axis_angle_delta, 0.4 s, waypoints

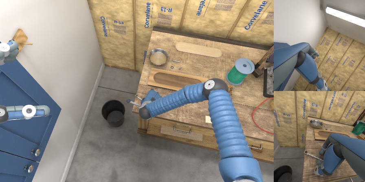R 693 -380 167, 25 9 -97, 34 -94 0, 14, tips 29 47 176, 31 103 178, 11 70 119, -18 64 107. L 592 83 1103, 8 -92 -38, -97 2 -25, 154, tips 26 17 196, 37 -167 199, 7 -168 200, -22 -169 194. Camera 231 -19 1558, 37 -23 -90, -53 -85 0

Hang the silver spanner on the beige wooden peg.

right position: 0.0 0.1 -0.4; rotation: 0.58 0.73 0.36 0.1; gripper: 0.8; thumb: 0.0 0.4 0.0; index: 0.0 -0.5 0.1; middle: 0.0 0.0 0.0; ring: 0.0 0.0 0.0
left position: 0.2 0.0 -0.1
